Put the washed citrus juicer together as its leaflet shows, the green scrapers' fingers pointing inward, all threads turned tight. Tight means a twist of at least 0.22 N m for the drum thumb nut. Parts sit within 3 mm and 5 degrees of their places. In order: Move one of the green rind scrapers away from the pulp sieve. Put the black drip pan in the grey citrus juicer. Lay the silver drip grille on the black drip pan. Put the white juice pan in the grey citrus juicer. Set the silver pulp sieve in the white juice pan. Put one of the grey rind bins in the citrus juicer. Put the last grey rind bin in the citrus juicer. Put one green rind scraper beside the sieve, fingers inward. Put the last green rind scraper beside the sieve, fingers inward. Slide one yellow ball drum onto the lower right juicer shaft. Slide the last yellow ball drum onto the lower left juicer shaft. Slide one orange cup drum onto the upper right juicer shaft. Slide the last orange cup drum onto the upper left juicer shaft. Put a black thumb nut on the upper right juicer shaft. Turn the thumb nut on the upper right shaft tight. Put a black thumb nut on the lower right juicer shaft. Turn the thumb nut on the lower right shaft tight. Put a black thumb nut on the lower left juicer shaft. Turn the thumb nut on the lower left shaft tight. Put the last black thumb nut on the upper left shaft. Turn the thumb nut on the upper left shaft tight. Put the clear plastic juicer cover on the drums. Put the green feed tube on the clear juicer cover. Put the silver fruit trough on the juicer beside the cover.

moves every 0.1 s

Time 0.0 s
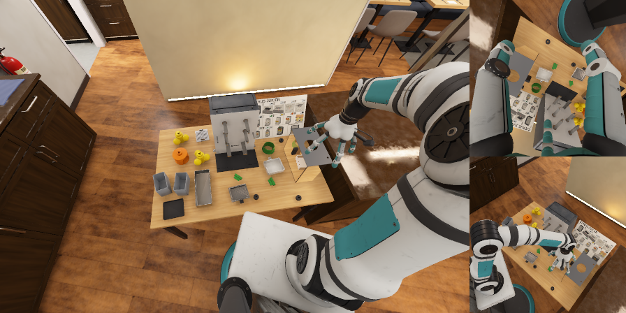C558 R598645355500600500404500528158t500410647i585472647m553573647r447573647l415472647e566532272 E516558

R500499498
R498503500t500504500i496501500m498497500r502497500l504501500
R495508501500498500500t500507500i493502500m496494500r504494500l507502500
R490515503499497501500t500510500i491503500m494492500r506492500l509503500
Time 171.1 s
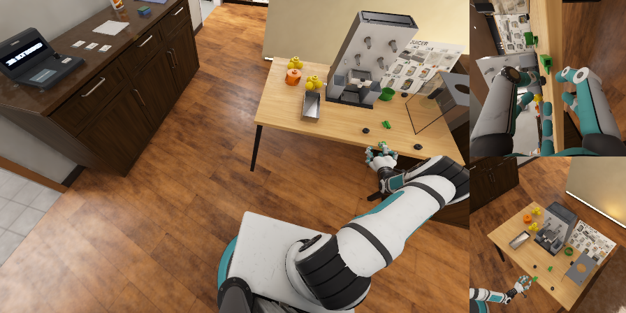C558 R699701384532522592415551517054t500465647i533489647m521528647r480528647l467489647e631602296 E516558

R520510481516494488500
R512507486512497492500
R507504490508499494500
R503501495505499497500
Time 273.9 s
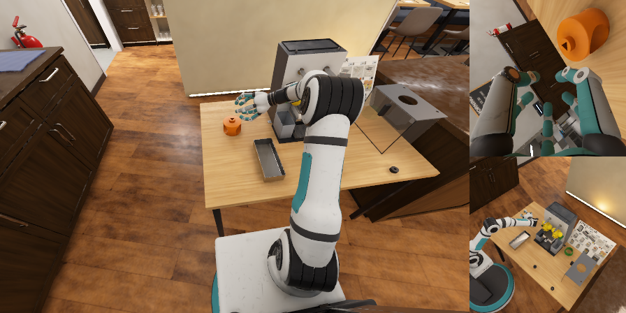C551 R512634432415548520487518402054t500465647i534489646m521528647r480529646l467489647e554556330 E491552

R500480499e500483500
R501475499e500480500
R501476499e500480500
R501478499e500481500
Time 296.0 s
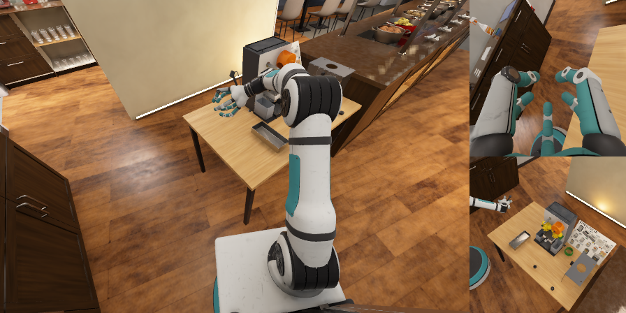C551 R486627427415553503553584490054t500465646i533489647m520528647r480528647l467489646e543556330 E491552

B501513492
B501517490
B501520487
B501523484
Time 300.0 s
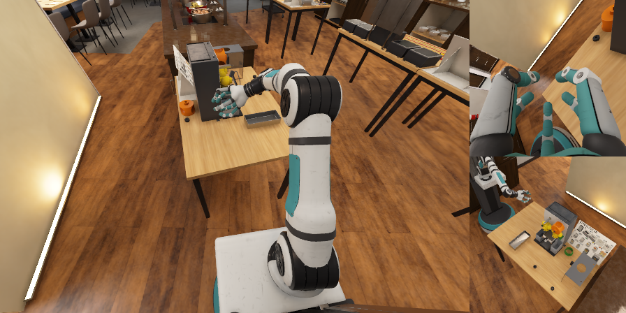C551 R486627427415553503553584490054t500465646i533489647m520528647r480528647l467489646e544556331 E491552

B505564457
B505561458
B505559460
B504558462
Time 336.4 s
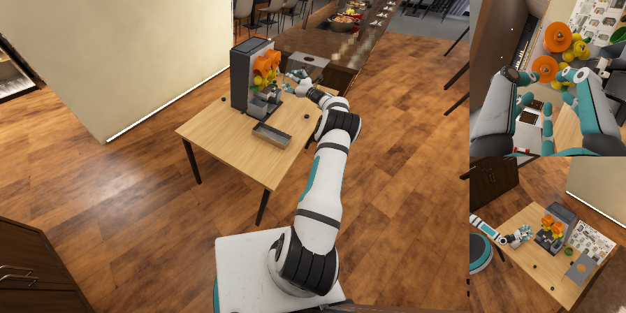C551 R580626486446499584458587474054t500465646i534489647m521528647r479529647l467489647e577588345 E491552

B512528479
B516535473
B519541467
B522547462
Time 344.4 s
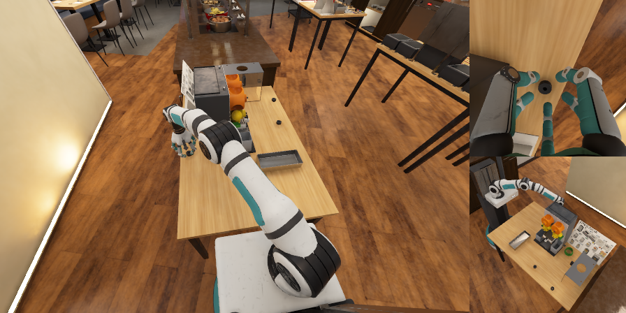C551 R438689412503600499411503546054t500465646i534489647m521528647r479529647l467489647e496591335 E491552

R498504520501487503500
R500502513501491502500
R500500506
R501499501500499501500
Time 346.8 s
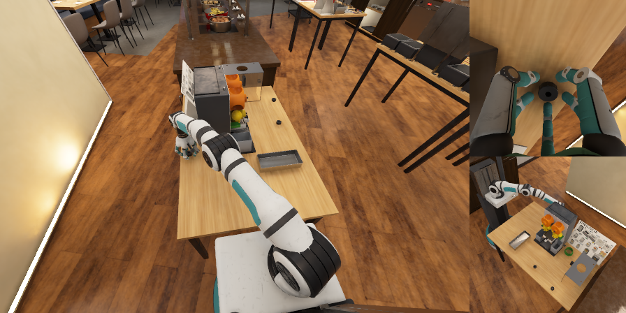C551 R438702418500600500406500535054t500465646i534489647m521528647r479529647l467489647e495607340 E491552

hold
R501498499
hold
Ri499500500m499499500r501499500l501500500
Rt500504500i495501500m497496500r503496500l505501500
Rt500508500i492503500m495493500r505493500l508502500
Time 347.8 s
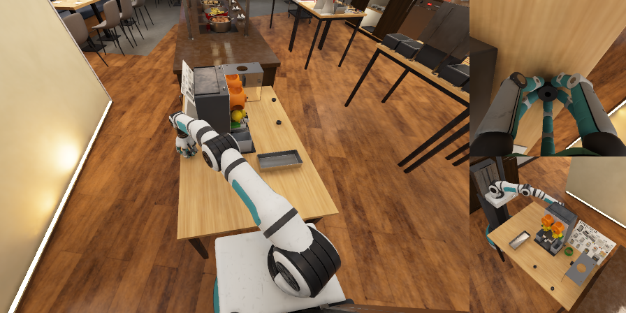C551 R438702418500600500406500535031t500476647i523493647m514519648r486519647l478493647e495607340 E491552

Rt500504498i494502497m496494497r504495497l506502497
Rt500512493i483505490m489485489r510485490l517506490
Rt500517490i476508485m485479484r515480485l524508485
Rt500514492i479506488m487482487r512483488l521507487
R501496499t500516491i478507486m486481486r514482487l523508486
R501494499t500517491i476507486m485480485r514481486l524509485
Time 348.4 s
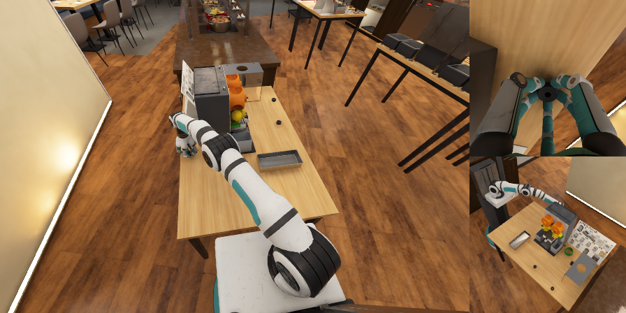C551 R438702418500600500406500535027t500478646i521493646m513517646r487518646l480493646e495606339 E491552

R501490499t500517490i476507484m485479484r515480485l524509484
R502487499i475507485m484479484
R502484499
R501483499t500518490i475507484m484478483r515479484l525509484
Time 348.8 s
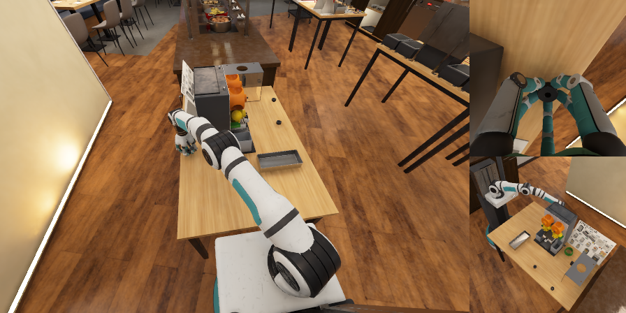C551 R438698418500600501406500535027t500478646i521494646m513517646r487518646l480493646e495603339 E491552

R501485499i474507484l526509483
R501488498
R501492499
hold
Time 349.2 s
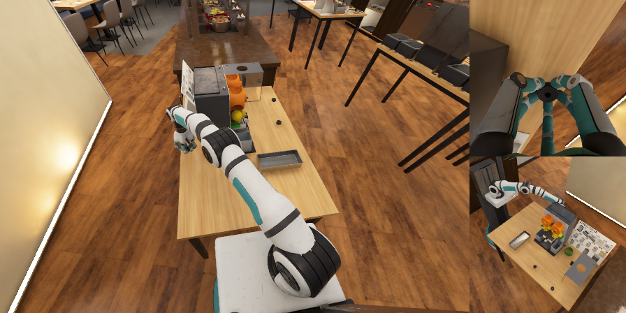C551 R437692418500600501406500535027t500478646i521494646m513517646r487518646l480493646e496600339 E491552

hold
hold
hold
B497497503
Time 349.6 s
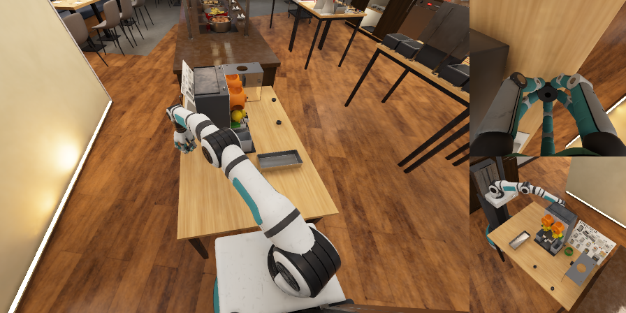C551 R438692418500600500406500535027t500478646i521494646m513517646r487518646l480493646e496600339 E491552

B490490509
B482483515
B476476521
B470470527
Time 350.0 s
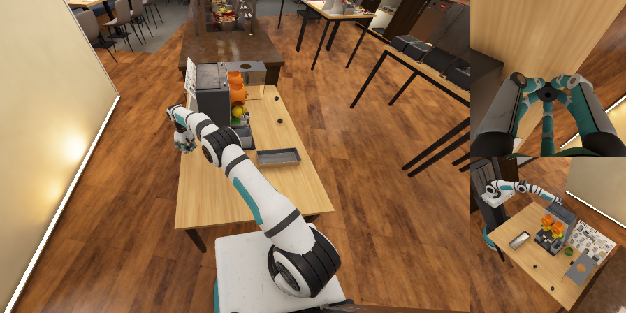C551 R438692418500600500406500535027t500478646i521494646m513517646r487518646l480493646e495599340 E491552

B465464532
B461460536
B457456540
B455454542
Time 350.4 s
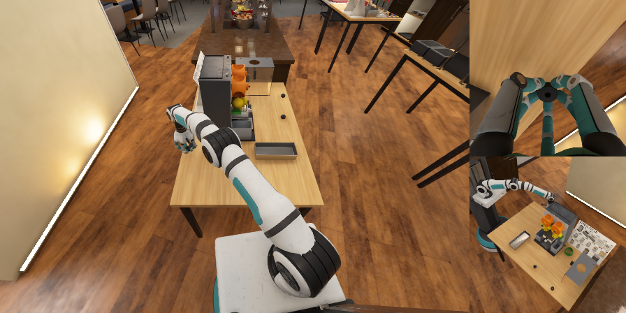C551 R438692418500600500406500535027t500478646i521494646m513517646r487518646l480493646e495600342 E491552

B455453542
B455453542
Ri474506483r516479484l525510483 B456454541
B458457539
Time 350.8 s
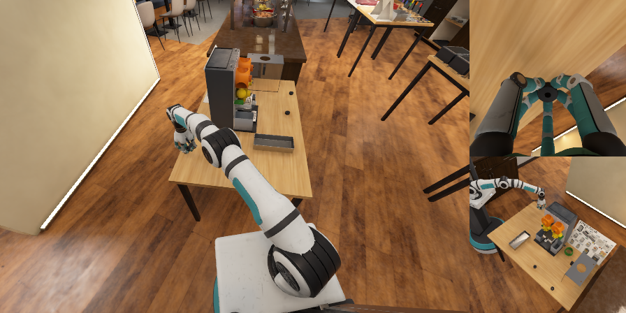C551 R438692418500600501406500535027t500478646i521493646m513517646r488518646l480493646e494600342 E491552

B462460535
B466465531
B471471526
Rt500518489m483478482l526509483 B478478520
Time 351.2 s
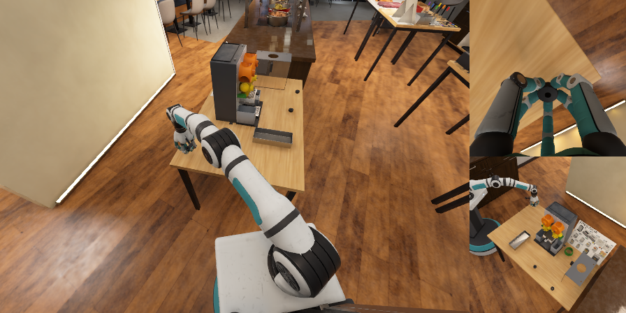C551 R437692418500600501406500535027t500478646i521493646m513517646r488518646l480493646e494601341 E491552

B485485514
B492493508
B497496504
Rt500519489i472506482m482477481r516477483l527510482 B499493505
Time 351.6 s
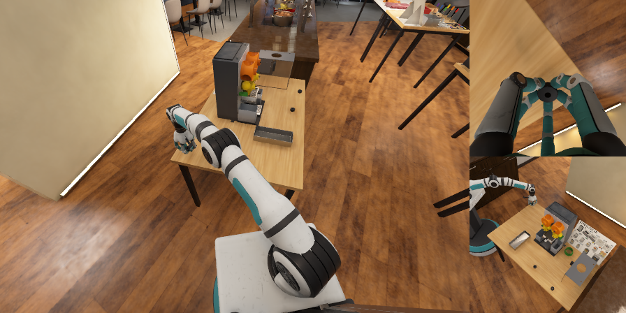C551 R438693418500600500406500535027t500478645i521493646m513517646r488518646l480493646e496601339 E491552

Rt500520488m481476480r516477482l528510481 B497485510
B495477516
B493469521
B492462526
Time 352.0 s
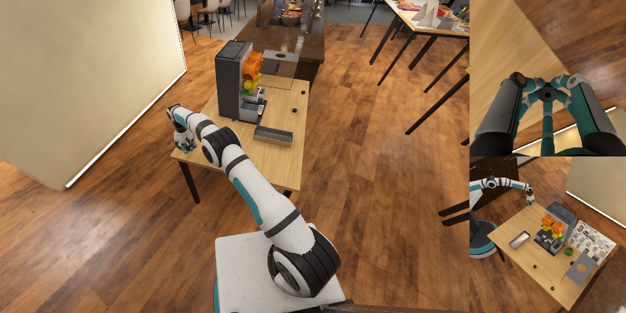C551 R438692418500600500406500535027t500478645i520493646m513517646r487518646l480493646e495600339 E491552

B491456531
B491451535
B490445538
B489441541
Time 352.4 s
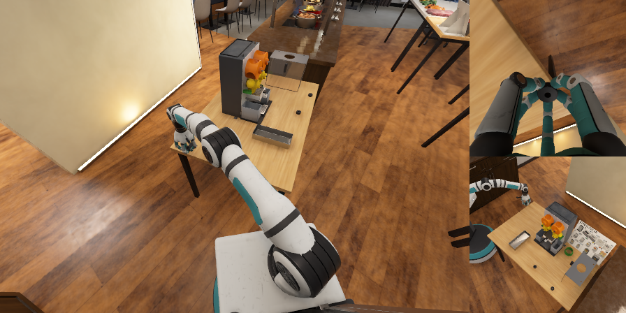C551 R438692418500600500406500535027t500478645i520493646m513517646r487518646l480493646e494600340 E491552

B488437544
B488435546
B488433548
B488432548
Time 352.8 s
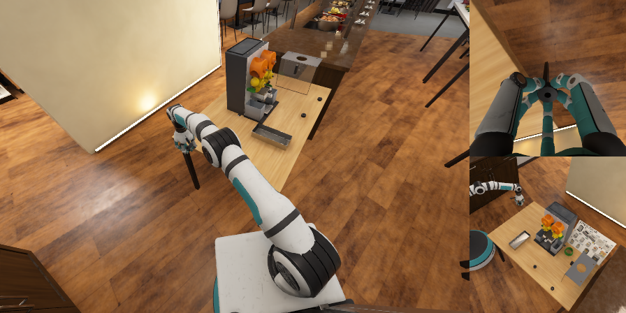C551 R438692418500600501406500535027t500478645i520493646m513517646r487518646l480493646e496600339 E491552

B488432547
B488434546
B488436545
B488439544
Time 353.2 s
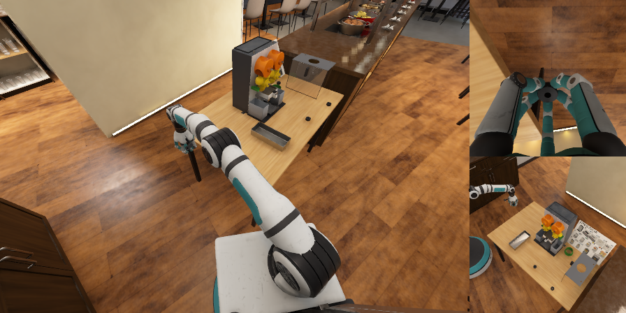C551 R437692418500600500406500535027t500478645i520493646m513517646r487518646l480493646e493601340 E491552

B489443541
B490447537
B491453533
B492459529
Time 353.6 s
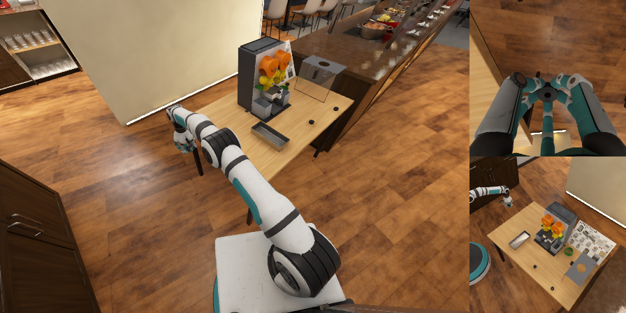C551 R437692418500600500406500535027t500478645i520493646m513517646r487518646l480493646e494601340 E491552

B493466524
B494473519
B496480514
B497488509
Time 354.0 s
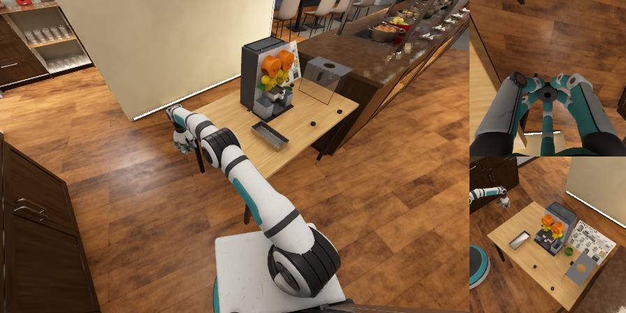C551 R437692418500600501406500535027t500478645i520493646m513517646r487518646l480493646e495601339 E491552

hold
B500496502
B501490504
B501483507
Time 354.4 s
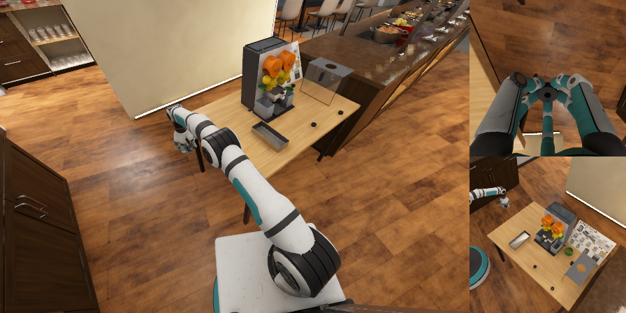C551 R438693418501600500406500535027t500478645i520493646m513517646r487518646l480493646e496600339 E491552

B501477510
B501470513
B502464516
B502459519
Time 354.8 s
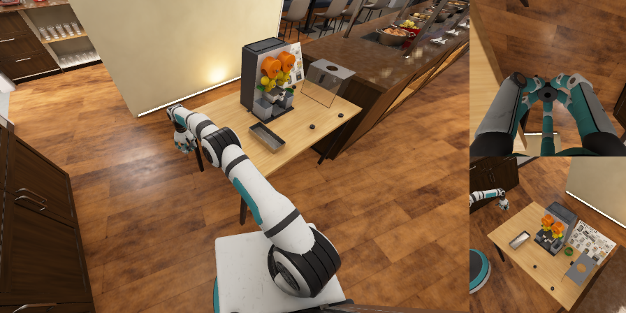C551 R438692418500600500406500535027t500478645i520493646m513517646r487518646l480493646e496600339 E491552

B502454521
B503449523
B504445525
B504441527
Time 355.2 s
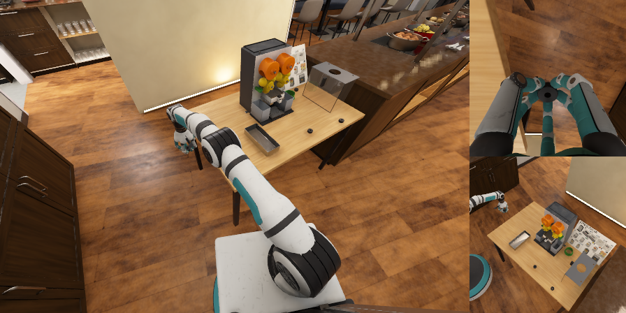C551 R438692418500600500406500535027t500478645i520493646m513517646r487518646l480493646e494600339 E491552

B503437529
B504434530
B504432531
B504431532
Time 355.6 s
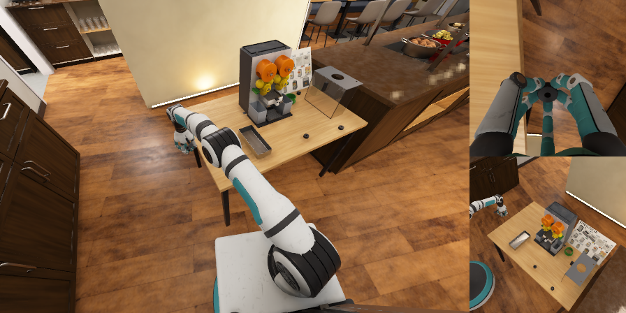C551 R438692418500600500406500535027t500478645i520493646m513517646r487518646l480493646e493600339 E491552

B505430532
B505429532
B504429532
B504431531
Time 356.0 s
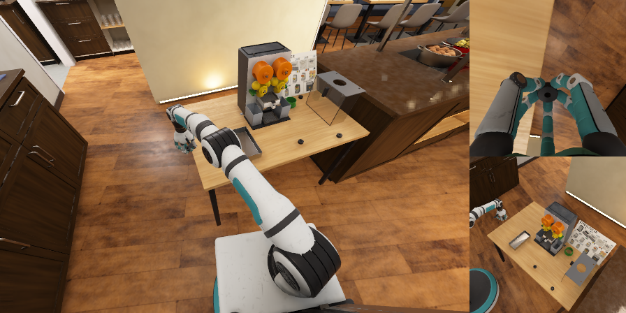C551 R437692418500600500406500535027t500478645i520493646m513517646r487518646l480493646e493600339 E491552

B504432531
B504434530
B504437529
B504440527
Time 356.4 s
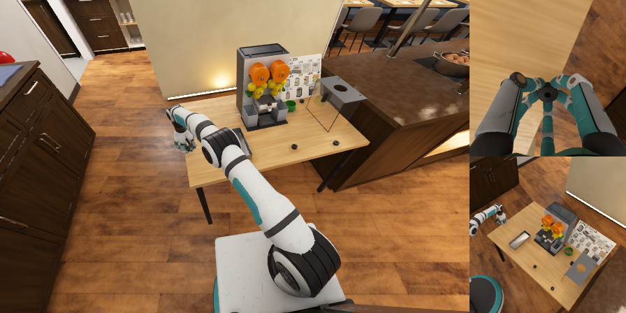C551 R437692418500600500406500535027t500478645i520493646m513517646r487518646l480493646e493601339 E491552

B503444525
B503448524
B503453522
B502458519
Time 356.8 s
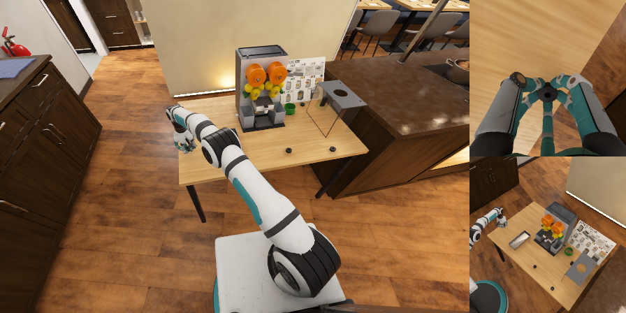C551 R437692418500600500406500535027t500478645i520493646m513517646r487518646l480493646e493601339 E491552

B502464516
B502470514
B501476511
B500482508
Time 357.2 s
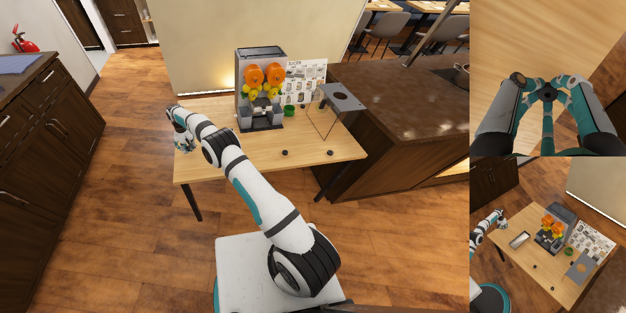C551 R437693418500600500406500535027t500478645i520493646m513517646r487518646l480493646e494601338 E491552

B500489505
hold
hold
hold
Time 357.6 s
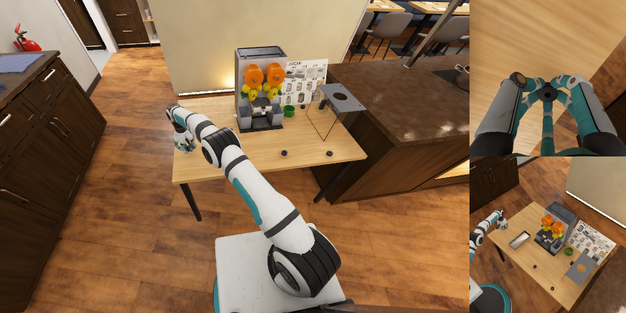C551 R437693418500600500406500535027t500478645i520493646m513517646r487518646l480493646e496601339 E491552

hold
hold
R508496503502497499500
R516493508503493499500
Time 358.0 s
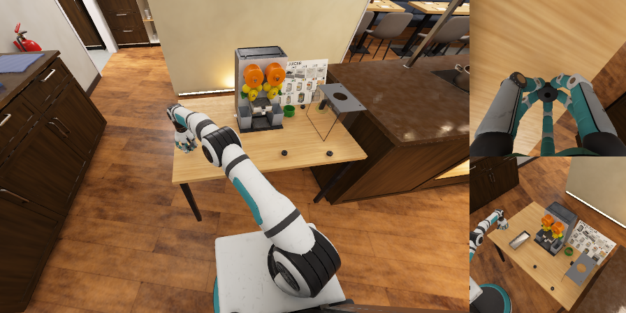C551 R440692419501600502405500532027t500478645i520493646m513517646r487518646l480493646e496599339 E491552

R525488514505488498500
R533485519507484497500
R540482522509482497500
R545480523510480497500r517477483l528509481
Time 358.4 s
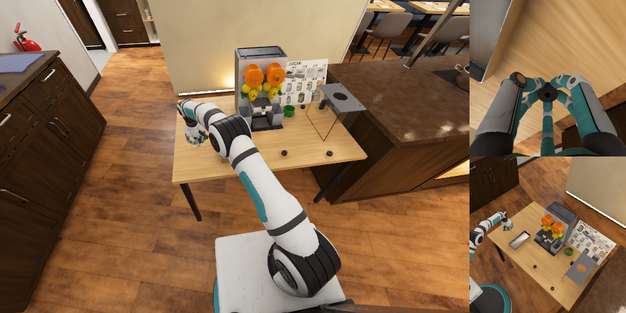C551 R455685429503599514400502508027t500478645i520493646m513517646r487518646l480493646e502588339 E491552

R547478523511479496500
R547478523512478496500
R548478522512478495500
R549477520512479495500
